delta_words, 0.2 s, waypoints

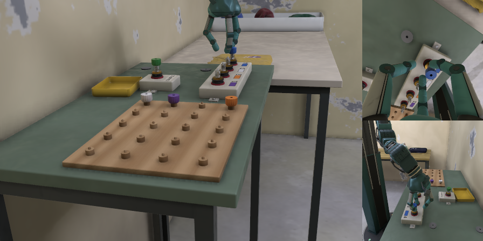R 125 208 1223, 0 100 0, 94 0 -33, 35, tips 0 -25 152, 22 13 152, -23 13 153. Base. Camera 292, -1 34 94, 100 4 0

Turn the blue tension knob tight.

R right 7 near 15 tipaway 0 close 2t500500500i500500500m504498499 B500500500
